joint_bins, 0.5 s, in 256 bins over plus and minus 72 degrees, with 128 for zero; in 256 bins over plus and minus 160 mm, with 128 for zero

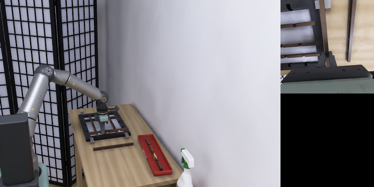R joints 22 48 -47 96 43 56 5, 369 -445 66, 3 0 -100, -100 0 -3, 11. Torso joints 485. Camera -1236 -128 938, 88 -30 -36, -32 -95 3

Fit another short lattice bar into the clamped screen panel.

127 139 136 99 133 134 148 0 128
